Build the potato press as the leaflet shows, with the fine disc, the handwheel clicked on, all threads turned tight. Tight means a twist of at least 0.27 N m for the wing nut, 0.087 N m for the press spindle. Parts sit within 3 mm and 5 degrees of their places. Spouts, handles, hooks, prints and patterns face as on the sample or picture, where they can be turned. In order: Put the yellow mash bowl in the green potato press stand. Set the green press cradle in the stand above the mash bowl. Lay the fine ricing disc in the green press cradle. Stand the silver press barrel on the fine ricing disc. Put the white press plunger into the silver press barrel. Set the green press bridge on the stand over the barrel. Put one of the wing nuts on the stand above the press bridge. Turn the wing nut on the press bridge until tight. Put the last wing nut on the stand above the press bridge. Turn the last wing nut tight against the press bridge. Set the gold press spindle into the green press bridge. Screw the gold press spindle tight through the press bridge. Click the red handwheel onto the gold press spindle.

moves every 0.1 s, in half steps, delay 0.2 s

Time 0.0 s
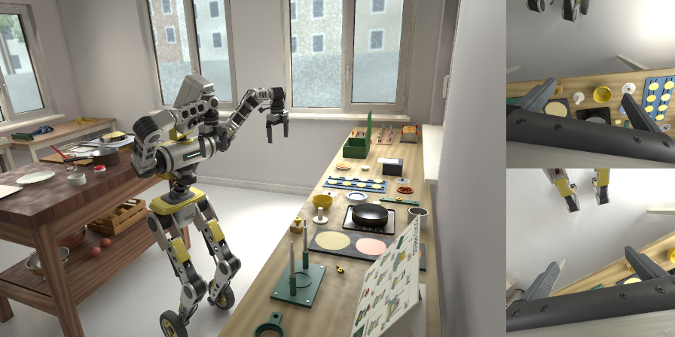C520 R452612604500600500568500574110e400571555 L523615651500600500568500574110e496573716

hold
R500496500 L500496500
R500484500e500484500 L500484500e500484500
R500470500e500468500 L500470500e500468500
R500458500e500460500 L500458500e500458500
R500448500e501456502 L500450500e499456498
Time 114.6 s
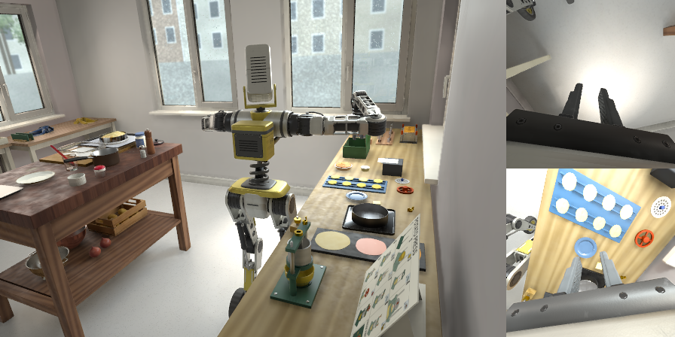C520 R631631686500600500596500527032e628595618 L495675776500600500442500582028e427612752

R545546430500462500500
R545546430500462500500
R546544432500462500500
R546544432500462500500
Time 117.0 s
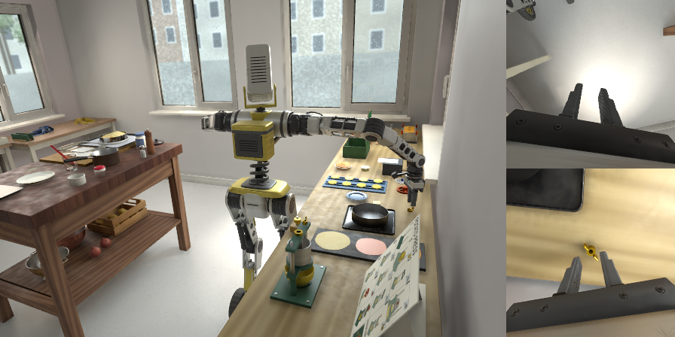C520 R675694618500600500505500600032e620596601 L495675776500600500442500582028e427612752

R498502501
R497502499
hold
hold
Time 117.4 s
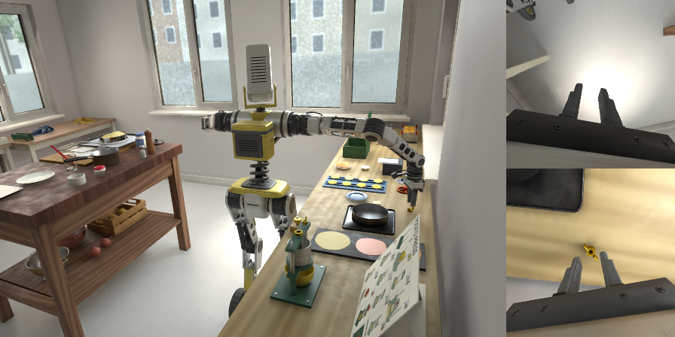C520 R675694618500600500505500600032e620596601 L495675776500600500442500582028e427612752

hold
R503512501
R503526501
R501534504501498502500
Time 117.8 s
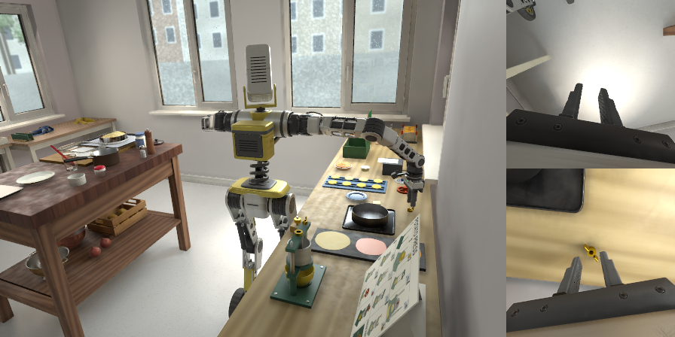C520 R675694618500600500505500600032e620596601 L495675776500600500442500582028e427612752

R500534500
R500528500500500500500
R500518500
hold
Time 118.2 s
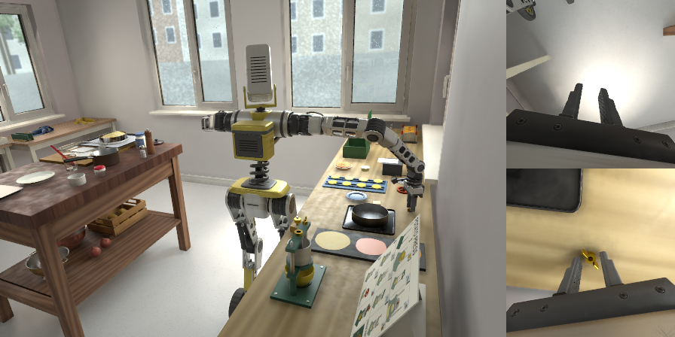C520 R675702618499600500504500600032e623598608 L495675776500600500442500582028e427612752

hold
R500500500
hold
R500500500500500500468
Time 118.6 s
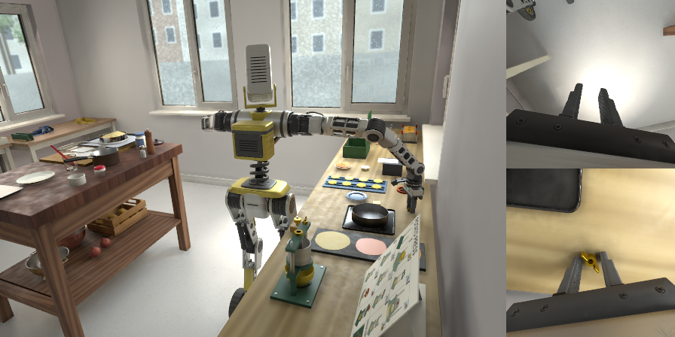C520 R675703618500600500504500600032e624599609 L495675776500600500442500582028e427612752

hold
hold
hold
hold
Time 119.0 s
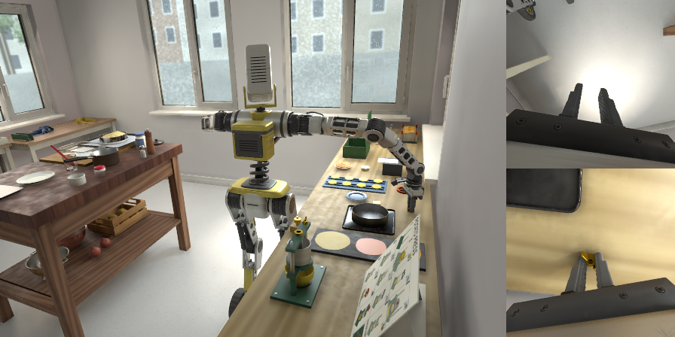C520 R675703618500600500504500600016e624599609 L495675776500600500442500582028e427612752

hold
R500482500
R499462503
R492434507500504500500
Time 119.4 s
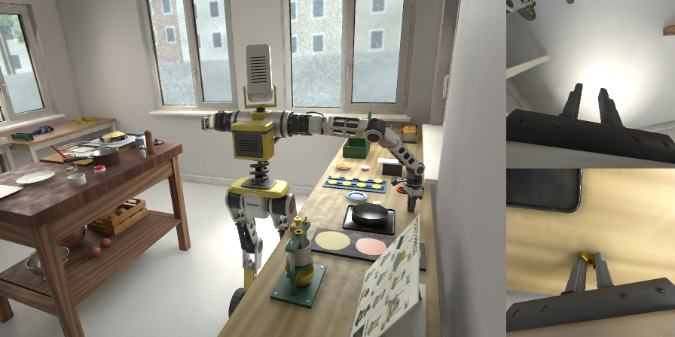C520 R675703618499600500504500600016e624599609 L495675776500600500442500582028e427612752

R488412518500510500500
R479404528500516500500
R473406539500520500500
R466412548500524500500
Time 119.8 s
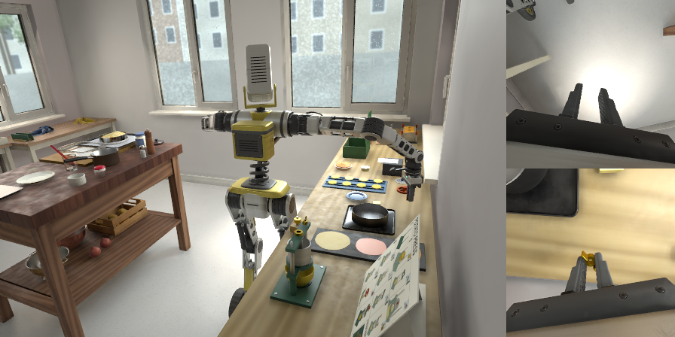C520 R673687621500600500510500600016e618594598 L495675776500600500442500582028e427612752

R460418555501528502500
R457422560501530502500
R456426563501530502500
R453430566501532502500
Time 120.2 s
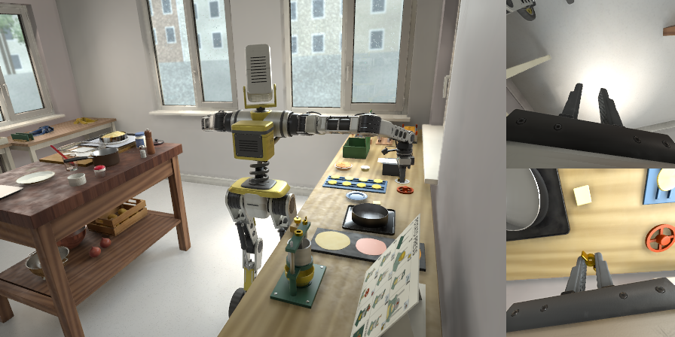C520 R666667632500600500528500596016e612588591 L495675776500600500442500582028e427612752

R452432567501534502500
R452434567501534502500
R452434569500534500500
R452434569500536500500
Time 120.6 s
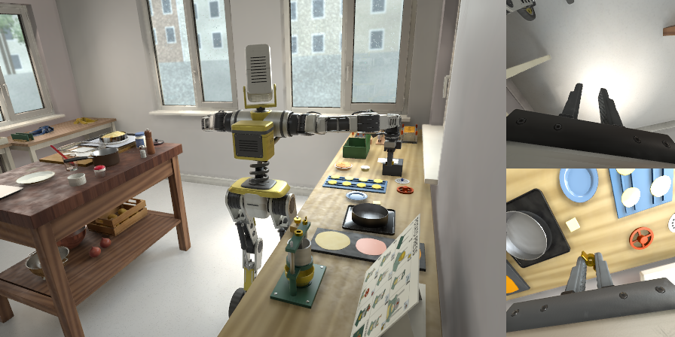C520 R655651647500600500551500586016e611586590 L495675776500600500442500582028e427612752

R452436569501536502500
R453438566501534502500
R458440562501532502500
R465450551500526500500
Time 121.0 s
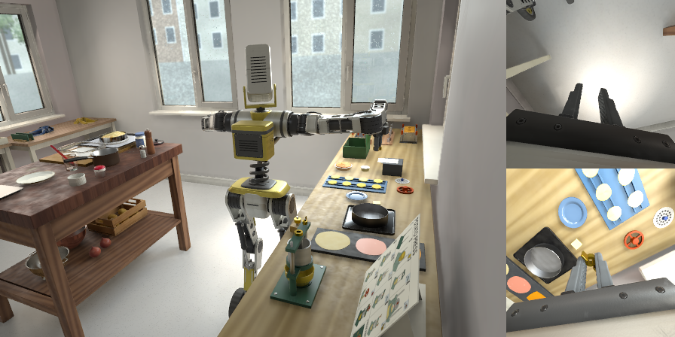C520 R645637662500600500572500570016e615587595 L495675776500600500442500582028e427612752

R474464536500518500500
R487482520500510500500
hold
hold
